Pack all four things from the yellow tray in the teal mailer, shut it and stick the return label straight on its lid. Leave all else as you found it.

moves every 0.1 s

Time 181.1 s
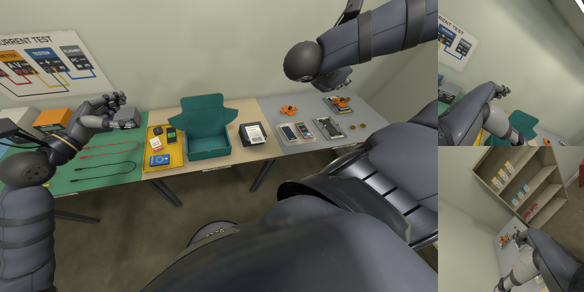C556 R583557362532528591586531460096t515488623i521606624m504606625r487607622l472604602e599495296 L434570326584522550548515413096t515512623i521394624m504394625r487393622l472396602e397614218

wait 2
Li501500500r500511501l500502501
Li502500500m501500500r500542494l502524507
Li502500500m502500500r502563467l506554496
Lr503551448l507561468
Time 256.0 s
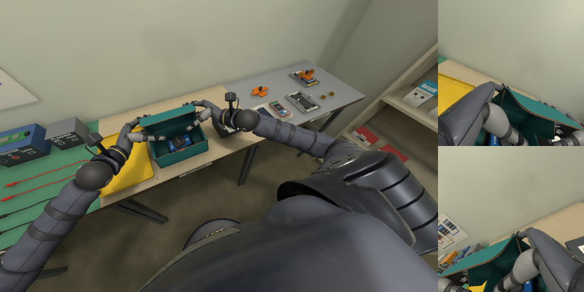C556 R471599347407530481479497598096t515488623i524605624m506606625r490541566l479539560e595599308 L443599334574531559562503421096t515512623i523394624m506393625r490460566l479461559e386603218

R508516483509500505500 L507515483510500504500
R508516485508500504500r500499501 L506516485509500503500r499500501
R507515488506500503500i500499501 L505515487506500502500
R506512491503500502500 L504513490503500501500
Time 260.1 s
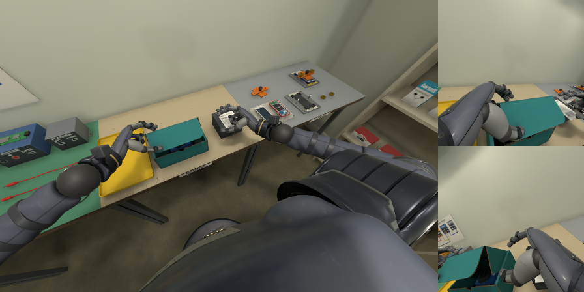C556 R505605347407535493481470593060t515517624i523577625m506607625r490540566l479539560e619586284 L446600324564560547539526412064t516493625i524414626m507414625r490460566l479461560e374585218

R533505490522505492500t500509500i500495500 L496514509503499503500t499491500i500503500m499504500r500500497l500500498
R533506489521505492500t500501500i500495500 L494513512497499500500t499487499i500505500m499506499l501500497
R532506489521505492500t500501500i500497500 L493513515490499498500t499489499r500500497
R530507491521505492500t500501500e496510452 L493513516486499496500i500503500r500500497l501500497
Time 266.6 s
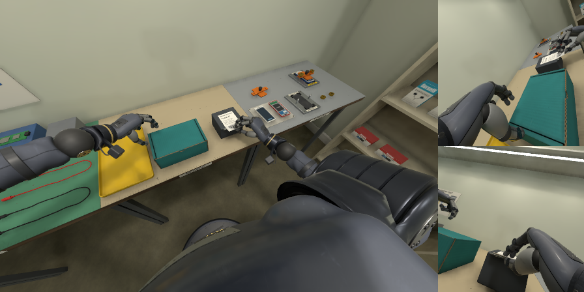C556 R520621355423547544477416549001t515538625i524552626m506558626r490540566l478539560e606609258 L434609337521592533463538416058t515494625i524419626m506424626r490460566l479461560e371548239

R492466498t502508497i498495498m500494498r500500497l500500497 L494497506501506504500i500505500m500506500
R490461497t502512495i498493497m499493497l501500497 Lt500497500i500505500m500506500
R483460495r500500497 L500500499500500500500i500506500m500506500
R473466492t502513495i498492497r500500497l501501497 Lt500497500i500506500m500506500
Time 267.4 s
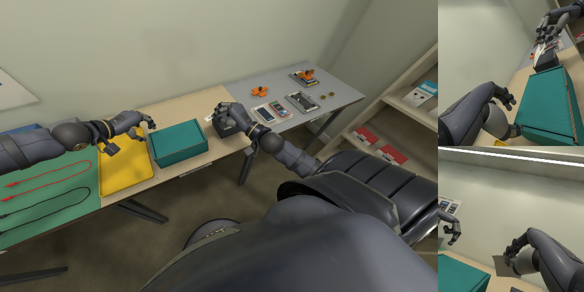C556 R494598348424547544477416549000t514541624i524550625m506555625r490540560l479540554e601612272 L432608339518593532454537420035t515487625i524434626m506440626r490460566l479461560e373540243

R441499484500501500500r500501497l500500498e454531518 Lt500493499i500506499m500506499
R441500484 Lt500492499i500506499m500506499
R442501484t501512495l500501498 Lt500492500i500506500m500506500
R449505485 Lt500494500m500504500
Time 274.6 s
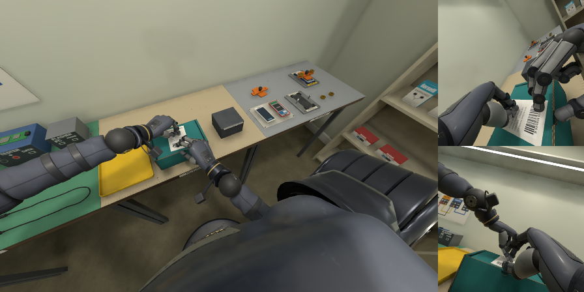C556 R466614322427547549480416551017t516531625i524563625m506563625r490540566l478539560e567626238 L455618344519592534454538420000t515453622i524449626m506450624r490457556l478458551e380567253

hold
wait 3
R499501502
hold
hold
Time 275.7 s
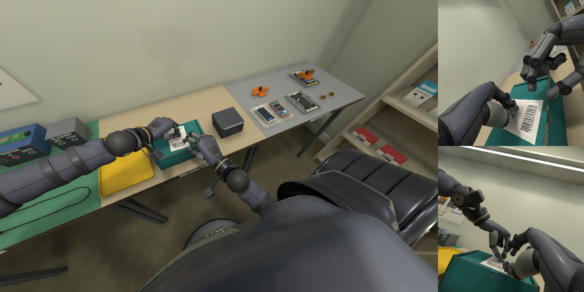C556 R472611325427547549480416551018t515530625i524563625m506563625r490540566l478539560e574626242 L456618342519592534454538420000t515453622i524449626m506449625r490457556l478458551e380569251

R540482528e546489538 L508505482
R538481534 L508505482
R533482535 L508505482e498507493
R526485529 L507505483e498506493
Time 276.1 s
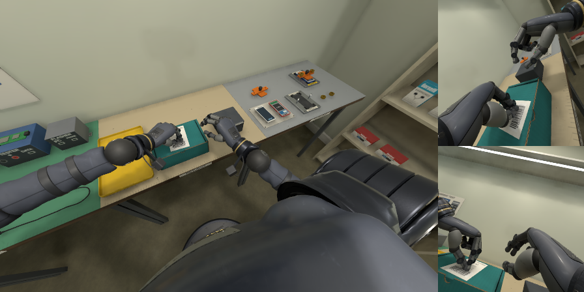C556 R489603340427547549480416551018t515530625i524563625m506563625r490540566l478539560e592619259 L460618334518592533454538420000t515453622i524449626m506449625r490457556l478458551e378572247

R520489521 L506505486e499506494
R511494511 L504506490e500506496
Le500504498
R500500501 L501506497
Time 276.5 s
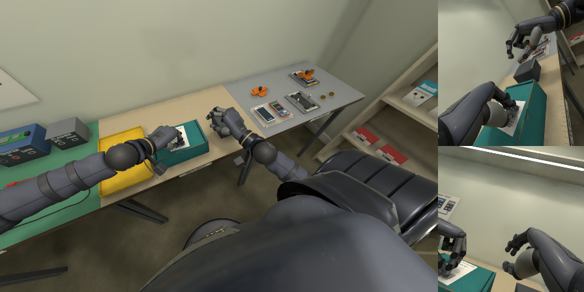C556 R493601344427547549480416551018t515530625i524563625m506563625r490540566l478539560e597616264 L461618331518592534454538420000t515453622i524449626m506449625r490457556l478458551e378574246

hold
hold
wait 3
R500501499
hold
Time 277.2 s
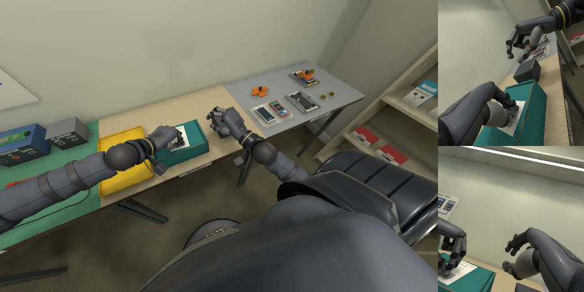C556 R493601344427547549480416551018t515530625i524563625m506563625r490540566l478539560e597616264 L461618331518592534454538420000t515453622i524449626m506449625r490457556l478458551e378574246

hold
hold
Rt500492500i500508500m500508500 L500494498t501497499i499504498m500504498
Rt500484500i500516500m500517500 L498482497t500515503i502486502m501487501r500502503l500501501
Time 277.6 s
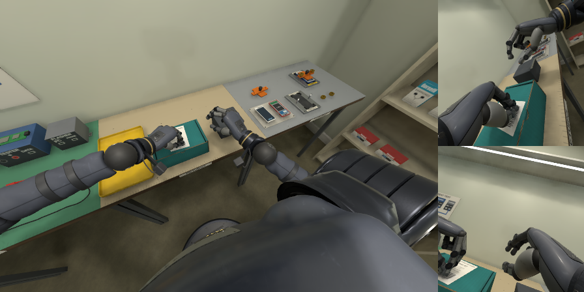C556 R493601344427547549480416551026t515527625i524567625m506567625r490540566l478539560e597616263 L461617331519593533454537420000t515454622i524449626m506449625r490457556l478458551e378573246

Rt500477499i500523500m500522500 L488471496t500530504i501466502m501469502r500503506l501501504e489474493
Rt500481499i500519500m500519500 L475469493t500537503i501464500m501465501r500502509l501502505e484467483
L463472490t500530500i499478498m499478499e481464472
Rt500495500 L455477488i498490497m499488498r500500504e482461466
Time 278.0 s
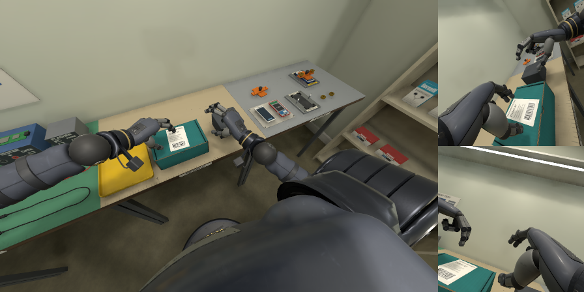C556 R493601344427547549480416551068t515506624i524589625m506589625r490540566l478539560e597616263 L449605327518593533454537420062t515491625i525414626m507415626r490460565l479460556e372561239

L453479487l500500502
L456480488i499498500r500500501
L465484491l500500502
L473489493
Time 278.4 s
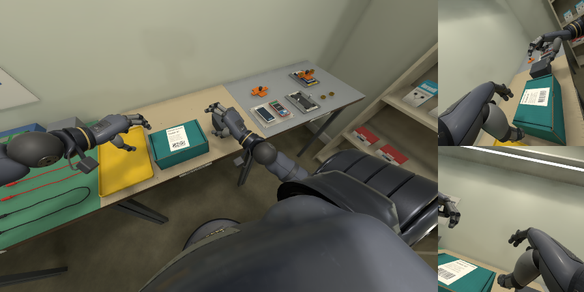C556 R493601344427547549480416551070t515504624i524589625m506589625r490540566l478539560e597616263 L432597323519593533454538420070t515495625i524411626m506411625r490460566l478460558e367546225

L486494496
L495498499
Ll501501501
hold
L501500500
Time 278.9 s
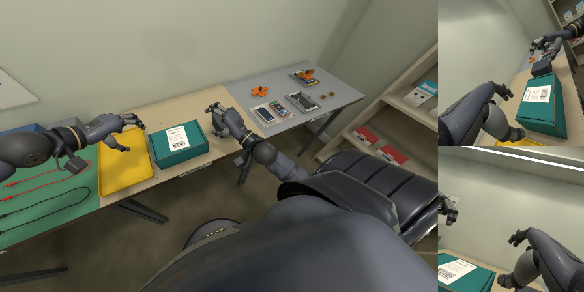C556 R493601344427547549480416551070t515504624i524589625m506589625r490540566l478539560e597616263 L429596322519593532454537420070t515496625i524411626m506411625r490460566l479461559e367544221

hold
hold
R500499500
hold
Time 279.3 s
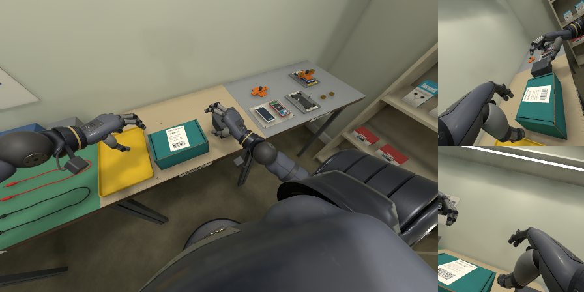C556 R493600344427547549480416551070t515504624i524589625m506589625r490540566l478539560e597616263 L429596322519593532454537420070t515496625i524411626m506411625r490460566l479461560e367544222

hold
hold
hold
hold
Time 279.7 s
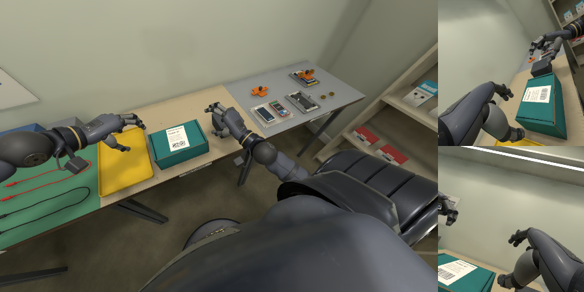C556 R493600344427547549480416551070t515504624i524589625m506589625r490540566l478539560e597616264 L430596322519593532454537420070t515496625i524411626m506411625r490460566l479461560e367544222

hold
hold
hold
hold
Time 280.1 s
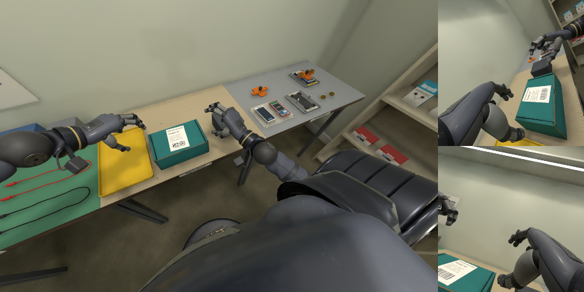C556 R493600344427547549480416551070t515504624i524589625m506589625r490540566l478539560e597616264 L430596322519593532454537420070t515496625i524411626m506411625r490460566l479461560e367544222

done
